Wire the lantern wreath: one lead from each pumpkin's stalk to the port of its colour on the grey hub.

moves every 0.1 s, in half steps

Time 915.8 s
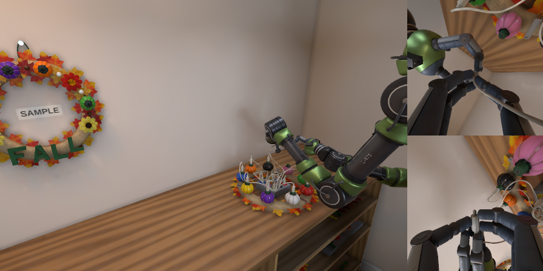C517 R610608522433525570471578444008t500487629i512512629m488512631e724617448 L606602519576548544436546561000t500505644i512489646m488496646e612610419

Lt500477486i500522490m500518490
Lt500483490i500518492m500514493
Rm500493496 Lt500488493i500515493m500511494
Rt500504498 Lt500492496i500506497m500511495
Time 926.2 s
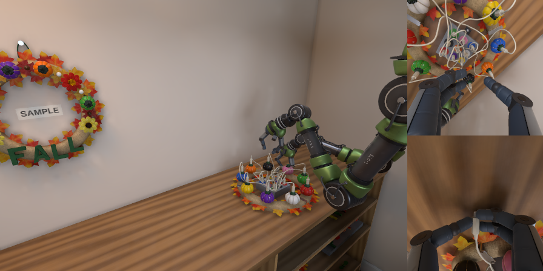C517 R615653548480598491559505420006t500488627i512510629m488512630e696609476 L574599497490595531411478540030t500524645i512477646m488477646e618612417

R499410471508514523500t500504498i500497499m500495498
R500412463511518531500
R498418462514520534500t500505498i500496499 L504498500
R496426462515522537500 L512492512501498492500
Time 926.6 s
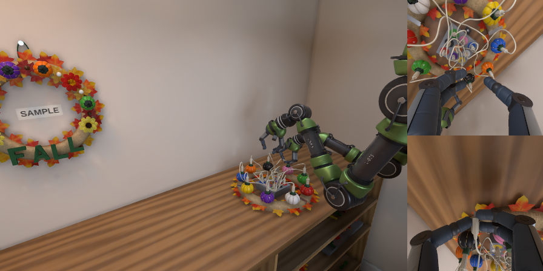C517 R614640543465594500549519415006t500487628i512510629m488512630e701612470 L575599497490595531411478540030t500524645i512477646m488477646e618612417

R498434462515524537500t500506497i500496498 L522486524503496482500
R496440462514524538500 L532478537506494470500
R496442462516522539500 L538474544508494464500
R498446462516522539500t500505497 L543474548509496458500
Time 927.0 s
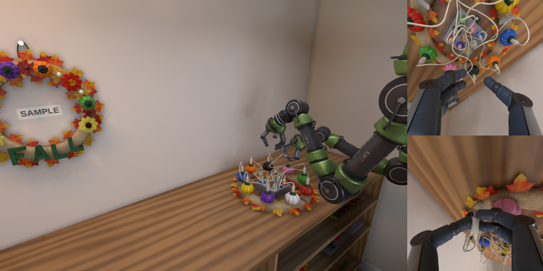C517 R613630538447584513533534412006t500487628i512510629m488512630e709616461 L580596503504594534408490537030t500524645i512477646m488477646e616609423

R496448462516522539500t500506497 L545472549508498456500
R498450462516524539500 L547474550507500453500
R496452462516524539500t500505497 L545476549507500453500
R496454462516524539500 L545480547505502452500
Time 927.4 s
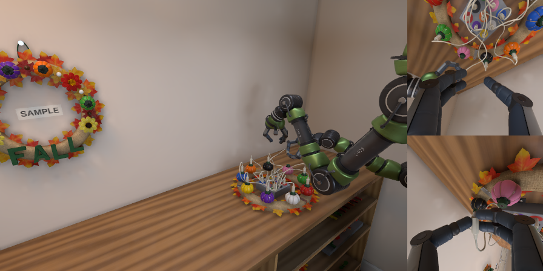C517 R612622532434570528513547412006t500487628i512510629m488512630e717617453 L587592511526589537408512536030t500524645i512477646m488477646e612605430

R496456462516522539500 L546482545505502452500
R494458463516522539500 L544484544503504451500
R496460464516522539500 L545488543503504451500
R495460465514522538500 L546494541503504451500
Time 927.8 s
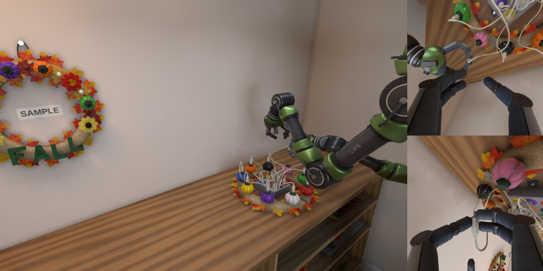C517 R611616527425552541491554416006t500487628i512510629m488512630e723617448 L595590519549578538415535539030t500524645i512477646m488477646e608601435

R495462465514520538500 L547502537502504453500
R494464467515520537500 L552518530502504460500
R495468470515518532500 L553532524500504468500
R497476477512512524500 L542530513
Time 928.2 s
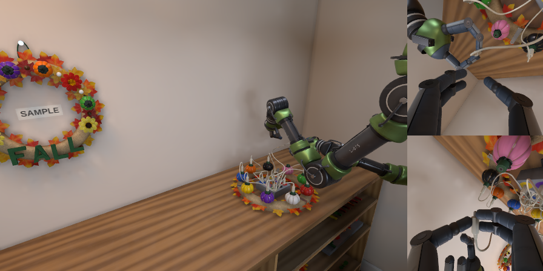C517 R610610523422535553472557422006t500487628i512510629m488512630e727617447 L603593524565566537425552541030t500524645i512477646m488477646e608601436

R499486487 L526520506500502489500
hold
L504502500
hold
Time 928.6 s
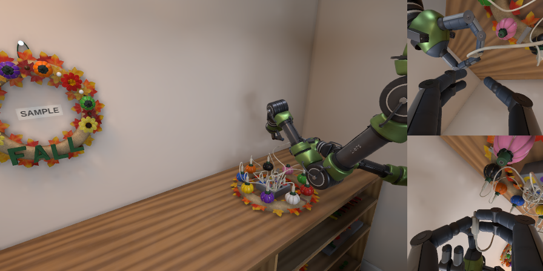C517 R610609522422530555469557424006t500487628i512510629m488512630e727617447 L605595525568564537427554541030t500524645i512477646m488477646e609602435

hold
hold
L511508485501494513500t500496500i500504500m500504500
L518520473504490526500t500496499i500502500m500502500
L524526464506486533500t500488496i500509498m500509498
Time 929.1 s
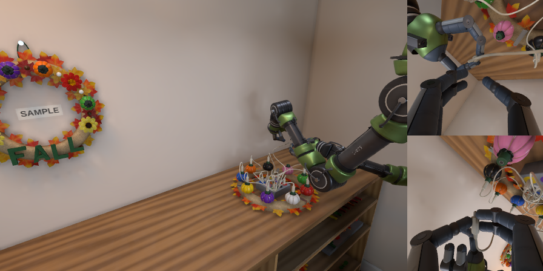C517 R610609522422530555469557424006t500487628i512510629m488512630e727617447 L606596523562568540422548539024t500521645i512479646m488479646e611603433

Ri500496497m500496498 L522526462507488531500t500496499i500503499m500502499
L517522470503490523500t500489496i500509497m500509497
L510518480t500504502i500498501m500498501
L506512492
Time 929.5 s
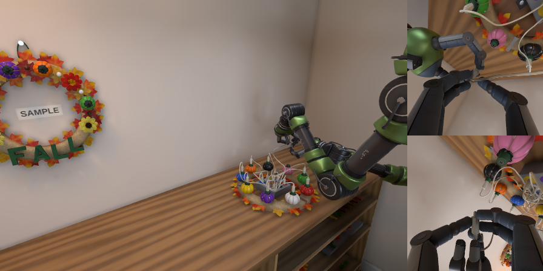C517 R610609522422530555469557424006t500487628i512510628m488512630e727617447 L608600519551574544414537536014t500515643i512484645m488484645e617608426

Lt500507503
L503502499501500503500m500498501
hold
hold
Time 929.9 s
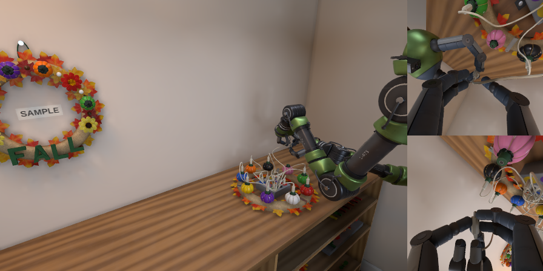C517 R610609522422530555469557424006t500487628i512510628m488512630e727617447 L609601519550575544414536536021t500520645i512482646m488481646e617608425

hold
Lt500496500i500503500m500504500
L499500497501500498500t500495500i500504500m500505500
Lt500495500i500504500m500505500
Lt500495500i500504500m500505500
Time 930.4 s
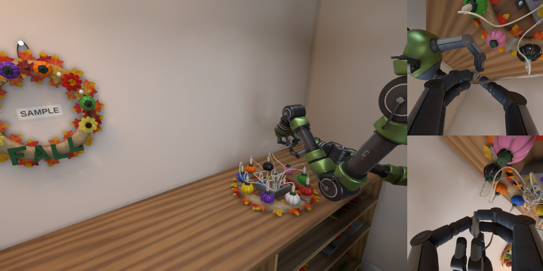C517 R610609522422530555469557424006t500487628i512510628m488512630e727617447 L608601519550574544414537536013t500515645i512485646m488485647e617609425

L502498496t500495500i500504500m500505500
Lt500495500i500504500m500505500
Lt500495500i500504500m500505500
Lt500495500i500504500m500505500
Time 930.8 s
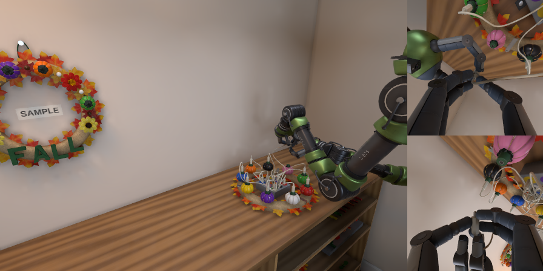C517 R610609522422530555469557424006t500487628i512510628m488512630e727617447 L608601518550574544414537536004t500510645i512488646m488490647e617609425

Lt500495500i500504500m500505500
Lt500498500i500501500m500502500
Lt500491495i500507497m500506497
Lt500482489i500515493m500513493
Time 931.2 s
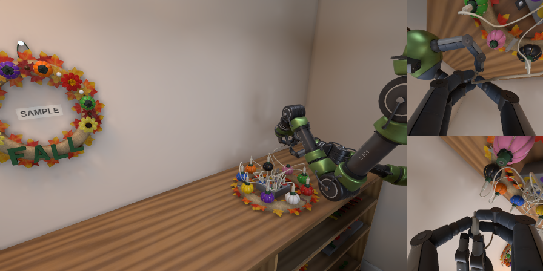C517 R610609522422530555469557424006t500488628i512510628m488512630e727617447 L608601518550574544414537536000t500507646i512490647m488495646e617609425

Lt500474483i500522489m500520489
Lt500475485m500517491
Rt500505497i500495497m500495498
Rt500507497i500494497m500494498
